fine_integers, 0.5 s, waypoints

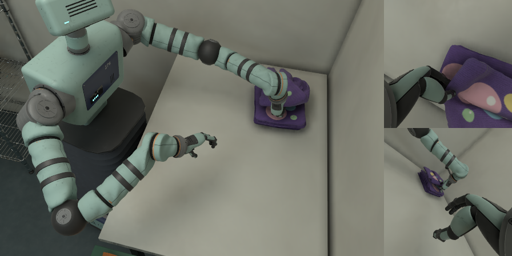R 502 -34 148, 25 28 -93, 54 76 37, 51, tips 13 8 105, 18 71 105, 3 71 105. L 670 316 96, 18 83 -54, -18 56 81, 1, tips 14 -35 103, 19 -48 105, 3 -48 103. Base. Camera 732 -584 1018, -27 55 -79, 90 44 0
50187,-3425,14788,9080,28024,5201,5054,1277,786,10493,1806,7090,10543,333,7110,10509,66967,31639,9596,-1120,25562,13628,100,1394,-3464,10317,1861,-4841,10496,334,-4806,10343,0,0,0

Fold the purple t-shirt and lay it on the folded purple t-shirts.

51216,-635,14118,7436,27439,5584,5296,1273,645,10493,1807,7212,10543,334,7189,10510,67342,28549,9250,-955,25515,13709,0,1407,-4658,9821,1742,-3818,10100,345,-4629,10262,-1,12,3
